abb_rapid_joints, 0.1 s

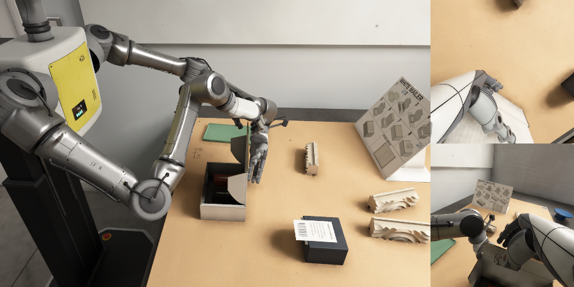R joints 46 13 -39 112 21 -94 72, 634 63 281, 1 42 -91, 100 1 1, 24, tips 15 30 134, 25 70 136, 6 71 135, -11 71 131. L joints 57 35 -59 76 96 -70 118, 674 47 99, -22 -91 -34, -5 -34 94, 102, tips 9 8 133, 25 -110 136, 7 -110 136, -11 -111 132. Torso joints 771. Base. Camera 617 -813 805, -8 82 -56, 100 9 -2
T_ROB_R: MoveAbsJ [46.5,12.8,-38.6,112.3,21.5,-93.7,72.0], vmax, fine, tool0;
T_ROB_R: g_MoveTo 24.0;
T_ROB_R: Set_thumb [15.2,30.4,134.2];
T_ROB_R: Set_index [24.9,70.4,135.5];
T_ROB_R: Set_middle [6.2,70.7,135.3];
T_ROB_R: Set_ring [-11.2,71.4,131.4];
T_ROB_L: MoveAbsJ [56.9,35.2,-59.5,76.1,96.0,-69.6,118.4], vmax, fine, tool0;
T_ROB_L: g_MoveTo 101.7;
T_ROB_L: Set_thumb [9.1,7.6,133.4];
T_ROB_L: Set_index [25.0,-110.1,135.6];
T_ROB_L: Set_middle [6.9,-110.4,135.6];
T_ROB_L: Set_ring [-11.1,-110.8,131.5];
Set_torso [770.7];
Set_base [0.0,0.0,0.0];

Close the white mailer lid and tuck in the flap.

T_ROB_R: MoveAbsJ [45.2,12.9,-39.3,111.8,20.5,-92.1,71.7], vmax, fine, tool0;
T_ROB_R: g_MoveTo 24.1;
T_ROB_R: Set_thumb [14.9,30.6,134.1];
T_ROB_R: Set_index [24.9,71.1,135.5];
T_ROB_R: Set_ring [-11.3,70.8,131.3];
T_ROB_L: MoveAbsJ [57.2,35.2,-59.5,75.8,96.8,-70.7,119.4], vmax, fine, tool0;
T_ROB_L: g_MoveTo 101.5;
T_ROB_L: Set_thumb [8.7,7.2,133.3];
T_ROB_L: Set_index [24.9,-109.7,135.7];
T_ROB_L: Set_ring [-11.1,-111.0,131.5];
Set_base [0.2,0.0,0.0];
